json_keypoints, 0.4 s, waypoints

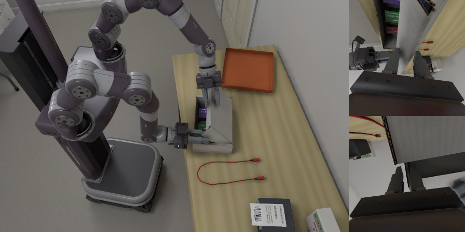R 521 -84 113, 98 16 -12, -16 99 -1, 20. L 526 39 180, 24 -48 -85, 97 14 19, 35. Base. Camera 566 -664 1115, -16 54 -83, 98 21 -5
{"right": {"points": [403.5, -103.2, 127.6, 524.4, -104.2, 113.5, 518.0, -64.4, 113.2]}, "left": {"points": [497.7, 96.3, 281.7, 552.7, 43.1, 185.3, 499.6, 35.5, 174.7]}, "base": [0.0, 0.0, 0.000]}

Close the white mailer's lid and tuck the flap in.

{"right": {"points": [380.7, -165.1, 151.6, 501.6, -166.5, 137.5, 494.7, -125.2, 136.5]}, "left": {"points": [485.9, 94.9, 272.6, 546.7, 41.8, 180.0, 496.0, 34.3, 166.2]}}
